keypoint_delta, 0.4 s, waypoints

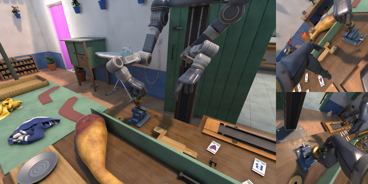R -13 384 657, 0 100 -1, 100 0 -2, 5, tips 18 33 106, 18 61 108, 7 45 62, -10 42 56, -22 42 51. L 218 321 567, 0 100 0, 84 0 55, 96, tips 15 12 123, 24 -105 124, 6 -106 125, -10 -40 66, -21 -39 59. Base. Camera 555, -2 46 89, 100 4 0

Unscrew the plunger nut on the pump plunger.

R501501500499499490504499512t500499500i500501500m500500500r500499500l500500500 L500500500t500500500i500500500m500500500r500500500l500500500 B500500500
